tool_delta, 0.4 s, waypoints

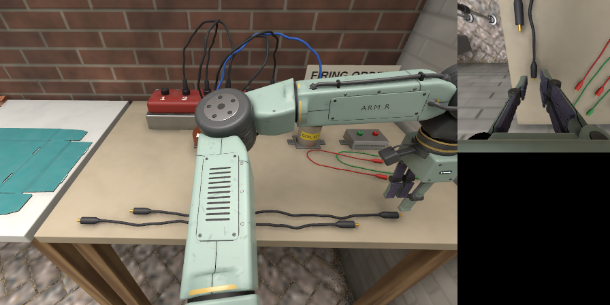R 374 385 306, 9 100 0, 2 0 100, 24. Base. Camera 1308, 0 64 76, 100 0 0

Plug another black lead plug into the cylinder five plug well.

R510501554500502500500 B500500500
